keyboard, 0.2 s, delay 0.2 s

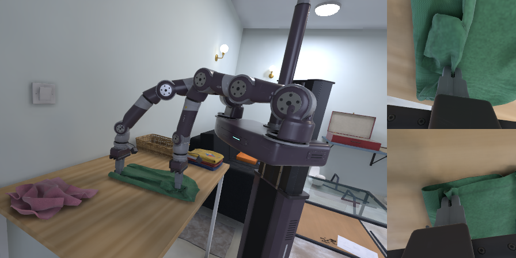R -310 436 867, 0 100 0, 31 0 95, 3. L -8 431 794, 8 99 -6, 31 4 95, 4. Base. Camera 463, 3 19 98, 99 -14 0

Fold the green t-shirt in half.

R> w1 k7 j2 L> k4 j1
